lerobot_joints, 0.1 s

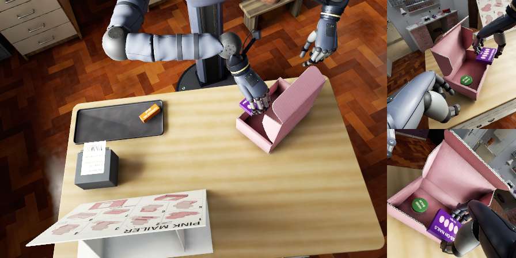R joints 88 31 -94 106 57 -62 56, 548 -24 114, 0 0 -100, 89 46 0, 53, tips 15 13 124, 21 81 125, 4 81 126, -13 81 122, -28 77 109. L joints 27 52 -20 128 62 -77 42, 465 183 137, -8 -37 -93, -98 21 0, 12, tips 15 -27 124, 15 -66 126, 6 -43 74, -10 -40 66, -21 -39 59. Torso joints 705. Camera 1003 -280 943, -45 4 -89, 28 95 -10
{"right_j1.pos": 88.2, "right_j2.pos": 31.3, "right_j3.pos": -94.1, "right_j4.pos": 106.0, "right_j5.pos": 57.2, "right_j6.pos": -62.3, "right_j7.pos": 56.3, "right_grip.pos": 55, "right_thumb_x.pos": 14.7, "right_thumb_y.pos": 12.8, "right_thumb_z.pos": 124.2, "right_index_x.pos": 20.6, "right_index_y.pos": 80.5, "right_index_z.pos": 125.2, "right_middle_x.pos": 3.7, "right_middle_y.pos": 80.9, "right_middle_z.pos": 125.7, "right_ring_x.pos": -12.9, "right_ring_y.pos": 80.6, "right_ring_z.pos": 122.0, "right_little_x.pos": -27.7, "right_little_y.pos": 76.8, "right_little_z.pos": 109.3, "left_j1.pos": 27.4, "left_j2.pos": 51.9, "left_j3.pos": -20.1, "left_j4.pos": 127.5, "left_j5.pos": 62.5, "left_j6.pos": -77.2, "left_j7.pos": 42.2, "left_grip.pos": 13, "left_thumb_x.pos": 15.1, "left_thumb_y.pos": -27.5, "left_thumb_z.pos": 124.2, "left_index_x.pos": 15.0, "left_index_y.pos": -66.2, "left_index_z.pos": 125.5, "left_middle_x.pos": 5.9, "left_middle_y.pos": -43.3, "left_middle_z.pos": 73.9, "left_ring_x.pos": -9.8, "left_ring_y.pos": -40.2, "left_ring_z.pos": 65.7, "left_little_x.pos": -21.3, "left_little_y.pos": -38.8, "left_little_z.pos": 59.4, "t1.pos": 704.6}

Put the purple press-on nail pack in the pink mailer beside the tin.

{"right_j1.pos": 86.3, "right_j2.pos": 25.3, "right_j3.pos": -94.0, "right_j4.pos": 96.8, "right_j5.pos": 57.0, "right_j6.pos": -60.2, "right_j7.pos": 53.7, "right_grip.pos": 39, "right_thumb_x.pos": 15.0, "right_thumb_y.pos": 27.1, "right_thumb_z.pos": 122.4, "right_index_x.pos": 20.3, "right_index_y.pos": 72.9, "right_index_z.pos": 124.9, "right_middle_x.pos": 3.9, "right_middle_y.pos": 77.1, "right_middle_z.pos": 124.8, "right_ring_x.pos": -12.6, "right_ring_y.pos": 77.5, "right_ring_z.pos": 121.6, "right_little_x.pos": -27.6, "right_little_y.pos": 76.6, "right_little_z.pos": 109.3, "left_j1.pos": 27.4, "left_j2.pos": 51.8, "left_j3.pos": -20.1, "left_j4.pos": 127.5, "left_j5.pos": 62.5, "left_j6.pos": -77.2, "left_j7.pos": 42.2, "left_grip.pos": 13, "left_thumb_x.pos": 15.3, "left_thumb_y.pos": -27.1, "left_thumb_z.pos": 124.8, "left_index_x.pos": 15.1, "left_index_y.pos": -66.3, "left_index_z.pos": 124.8, "left_middle_x.pos": 5.7, "left_middle_y.pos": -43.2, "left_middle_z.pos": 73.7, "left_ring_x.pos": -9.8, "left_ring_y.pos": -40.5, "left_ring_z.pos": 66.6, "left_little_x.pos": -21.2, "left_little_y.pos": -38.9, "left_little_z.pos": 59.4, "t1.pos": 704.5}
